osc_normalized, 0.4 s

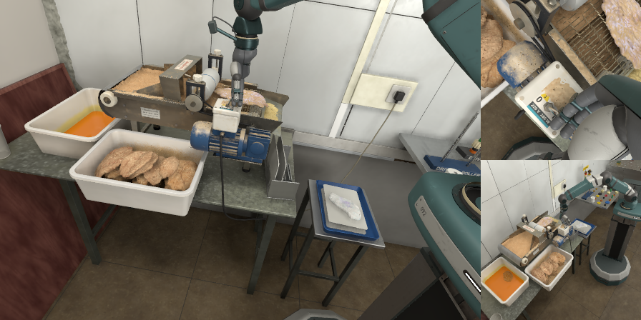R 495 -396 1156, -2 64 -77, -5 -77 -64, 30, tips 15 24 125, 21 69 126, 4 69 125. Base. Camera 517 288 1465, -7 -80 -60, -99 -1 12

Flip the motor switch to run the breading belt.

[0.183, 0.031, 0.075, 0.002, 0.001, 0.061, 0.37, 0.000, 0.000, 0.000, 0.000, 0.000, 0.000, 0.000, 0.000, 0.000, 0.000, 0.000, 0.000]
